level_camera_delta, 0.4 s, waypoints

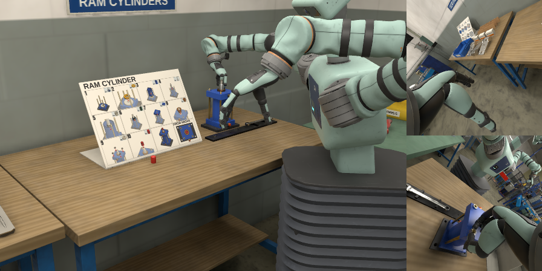R 82 420 1814, 0 100 0, 33 0 -94, 4, tips 15 27 90, 15 49 91, 6 37 55. L 92 267 855, 0 100 0, 96 0 26, 81, tips 13 10 103, 18 -89 104, 3 -90 105. Base. Camera 576, 0 33 94, 100 -1 0

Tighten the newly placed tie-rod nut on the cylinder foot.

R501500501500464500503t500497500i500502500m500500500 L500500500500500500500 B500500500
